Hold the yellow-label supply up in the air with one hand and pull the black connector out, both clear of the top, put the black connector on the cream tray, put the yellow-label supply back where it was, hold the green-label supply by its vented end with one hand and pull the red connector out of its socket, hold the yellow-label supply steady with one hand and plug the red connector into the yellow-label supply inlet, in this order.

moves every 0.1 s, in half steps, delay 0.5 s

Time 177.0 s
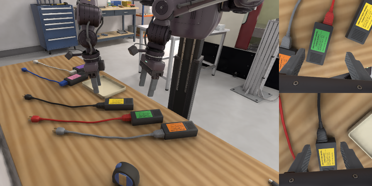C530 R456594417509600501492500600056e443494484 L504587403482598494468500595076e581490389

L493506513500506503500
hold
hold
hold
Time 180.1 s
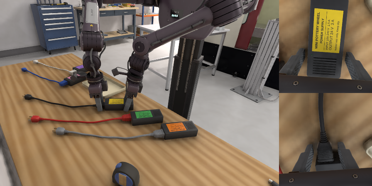C530 R458617415509600501492500600046e446507477 L486616419474597498493500600076e563509398

R503498500 L503498500501498502490
hold
hold
L503498500500500500500
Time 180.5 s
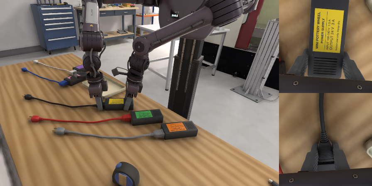C530 R458617415509600500493500600025e445507478 L486616419475597498493500600058e563509398

hold
hold
R501484502e502488493 L503486500
R501468502 L503470500
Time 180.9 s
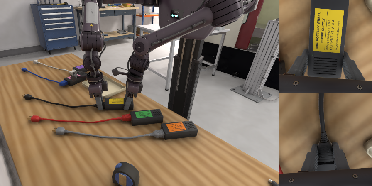C530 R458617415509600500493500600025e446507477 L486616419474597498493500600058e563509398

R504450502 L503450500
R504438502 L504438502e507464492
R502438503 L503438500
R501448502 L503448500
R496466501501502502500 L508466501
R490480500501502504500 L513482500500500497500
